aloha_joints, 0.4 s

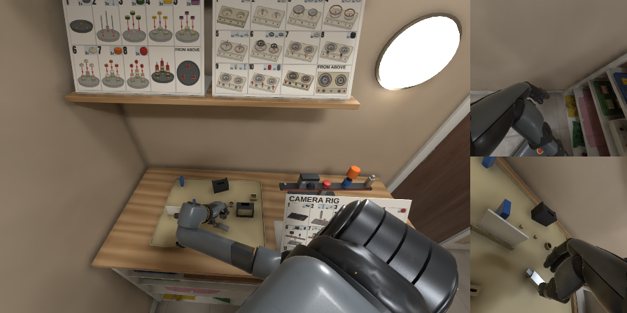R joints 4 10 -29 87 -27 -101 83, 451 -251 940, -27 -14 -95, 46 -89 0, 30, tips 17 23 123, 26 70 124, 6 71 124, -13 40 66. L joints -28 6 9 74 61 -34 19, 245 304 725, 26 -76 -60, -49 -64 59, 96, tips 17 13 122, 29 -106 123, 6 -107 125, -18 -107 121. Torso joints 894. Base. Head -40 42. Camera 114 -53 1655, 57 -48 -67, -64 -77 0
[-0.483, 0.112, 0.162, 1.290, 1.066, -0.601, 0.340, 1.00, 0.017, 0.013, 0.122, 0.029, -0.106, 0.123, 0.006, -0.107, 0.125, -0.018, -0.107, 0.121, 0.065, 0.166, -0.501, 1.510, -0.473, -1.758, 1.455, 0.32, 0.017, 0.023, 0.123, 0.026, 0.070, 0.124, 0.006, 0.071, 0.124, -0.013, 0.040, 0.066, 0.894, 0.000, 0.000, 0.000, -0.697, 0.732]

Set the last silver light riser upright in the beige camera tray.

[-0.483, 0.112, 0.162, 1.289, 1.067, -0.601, 0.339, 1.00, 0.017, 0.013, 0.122, 0.029, -0.106, 0.123, 0.006, -0.107, 0.125, -0.018, -0.107, 0.121, 0.155, 0.132, -0.504, 1.384, -0.461, -1.843, 1.419, 0.32, 0.017, 0.024, 0.123, 0.026, 0.070, 0.124, 0.006, 0.071, 0.124, -0.013, 0.040, 0.066, 0.894, 0.000, 0.000, 0.000, -0.696, 0.732]
